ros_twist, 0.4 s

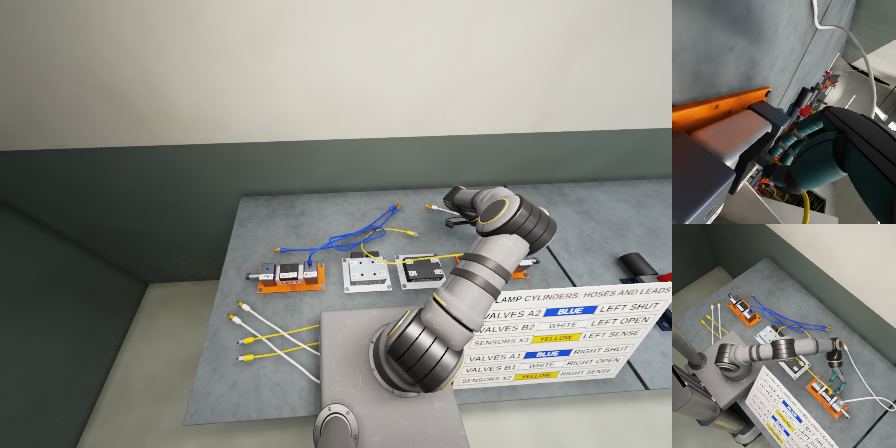R 322 -381 933, -89 -20 -41, 27 -96 -11, 7, tips 15 28 104, 20 48 105, 5 47 105. Base. Camera 13 154 1543, 59 -3 -81, -6 -100 0

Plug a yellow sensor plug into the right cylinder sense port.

twist: {linear: {x: 0.001, y: 0.000, z: 0.001}, angular: {x: 0.00, y: 0.00, z: 0.00}}
gripper: {position: 0.000}
thumb: {thumb_x: -0.003, thumb_y: -0.030, thumb_z: 0.015}
index: {index_x: 0.002, index_y: 0.012, index_z: 0.005}
middle: {middle_x: 0.001, middle_y: 0.012, middle_z: 0.007}
cmd_vel: {linear: {x: 0.000, y: 0.000}, angular: {z: 0.000}}
